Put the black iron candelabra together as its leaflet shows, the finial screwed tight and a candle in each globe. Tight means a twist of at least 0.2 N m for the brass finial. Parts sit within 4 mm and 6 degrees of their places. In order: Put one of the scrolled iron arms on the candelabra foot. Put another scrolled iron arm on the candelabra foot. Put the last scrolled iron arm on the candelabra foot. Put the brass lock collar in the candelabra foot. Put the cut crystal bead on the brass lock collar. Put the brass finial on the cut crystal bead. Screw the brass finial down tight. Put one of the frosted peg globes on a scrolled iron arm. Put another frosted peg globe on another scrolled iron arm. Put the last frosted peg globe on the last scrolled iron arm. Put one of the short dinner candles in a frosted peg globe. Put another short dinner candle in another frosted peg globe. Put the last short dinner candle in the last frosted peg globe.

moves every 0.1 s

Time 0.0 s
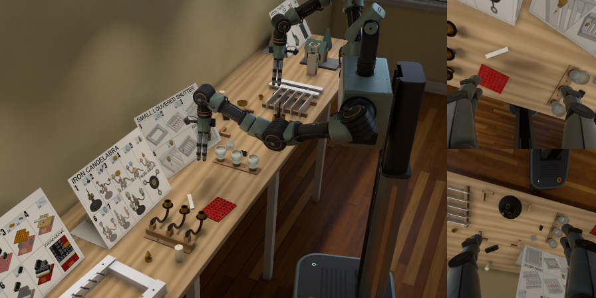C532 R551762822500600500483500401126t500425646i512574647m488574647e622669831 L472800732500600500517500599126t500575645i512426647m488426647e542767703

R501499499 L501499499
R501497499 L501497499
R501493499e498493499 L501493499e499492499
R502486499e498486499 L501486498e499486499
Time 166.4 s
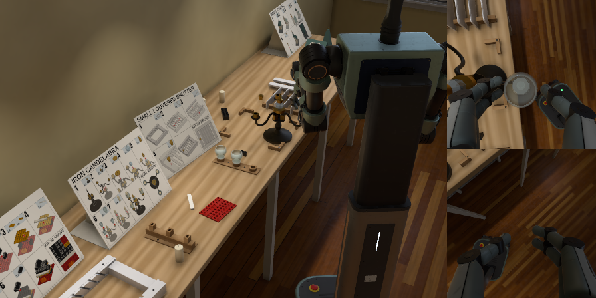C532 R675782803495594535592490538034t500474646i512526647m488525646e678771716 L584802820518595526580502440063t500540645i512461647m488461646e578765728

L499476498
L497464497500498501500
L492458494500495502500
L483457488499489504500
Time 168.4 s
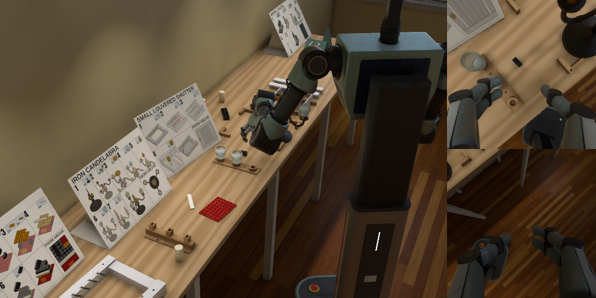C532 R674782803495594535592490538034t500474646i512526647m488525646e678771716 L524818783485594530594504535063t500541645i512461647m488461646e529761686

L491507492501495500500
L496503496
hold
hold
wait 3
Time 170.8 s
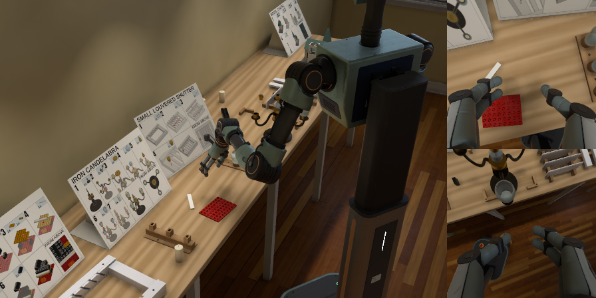C532 R605782806481594529566490575034t500474646i512526647m488525646e648771729 L477820720473594520566503575063t500541645i512461647m488461646e525760639

B497518587
B497518587
B497517585
B497517581
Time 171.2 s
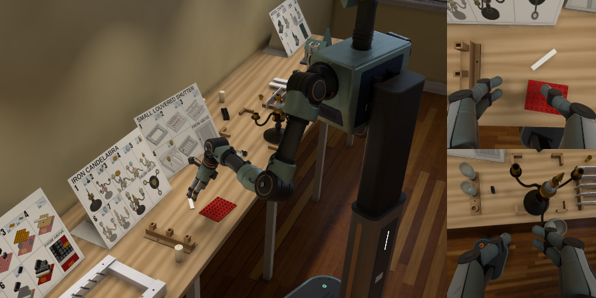C532 R569782795474594524546490588034t500474646i512526647m488525646e630771730 L466820680469594513546503589063t500541645i512461647m488461646e532760613

B497516578
B497515572
B498513564
B499511556
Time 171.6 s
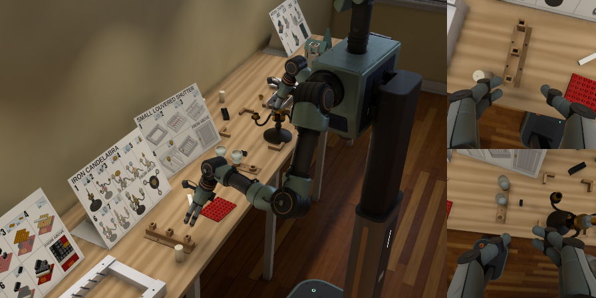C532 R545782781470594519529490595034t500474646i512526647m488525646e614771728 L464820649467594507529503596063t500541645i512461647m488461646e542760592

B499510548
B499508541
B499506531
B499504521
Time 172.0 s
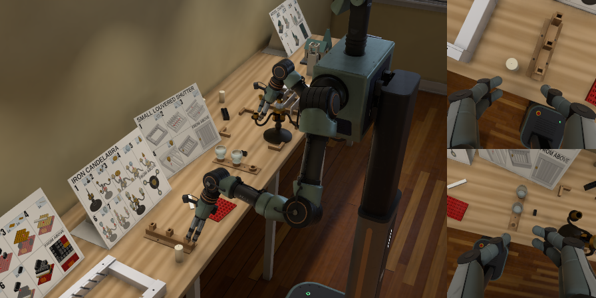C532 R530782769468594515517490598034t500474646i512526647m488525646e605771725 L466820628466594503517503599063t500541645i512461647m488461646e551760582

B499503510
hold
hold
hold
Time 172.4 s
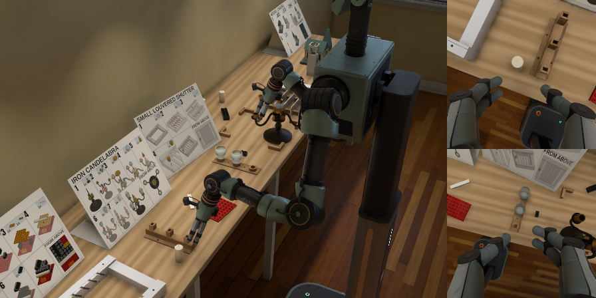C532 R529782767468594515516490598034t500474646i512526647m488525646e604771725 L466820626466594502516504599063t500541645i512461647m488461646e552760580

hold
hold
hold
R494514502499501500500t500494500i500506500m500507501
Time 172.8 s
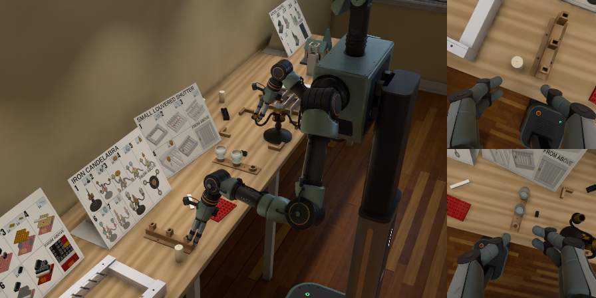C532 R529782768468594515516490598035t500474646i512526647m488525646e604771725 L466820626466594502516504599063t500541645i512461647m488461646e552760581

R486529505498503501500t500485500i500514500m500515501
R480542508497504501500t500484500i500515500m500516500
R477545509497504501500
R476548509497504501500i500506500
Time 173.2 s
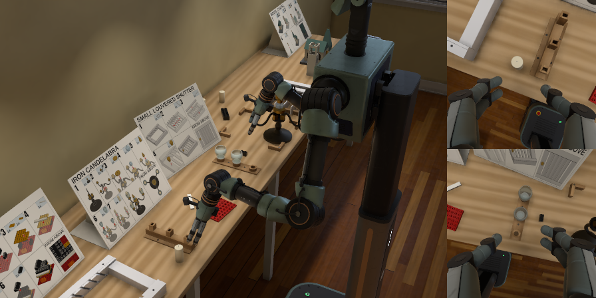C532 R520799771468594512521494598065t500458646i512540647m488540646e604771727 L466820626466594502516504599063t500541645i512461647m488461646e552760580

R476548508497504501500
R477547508497505502500m500501500
R477544508498505502500
R481537507498503501500
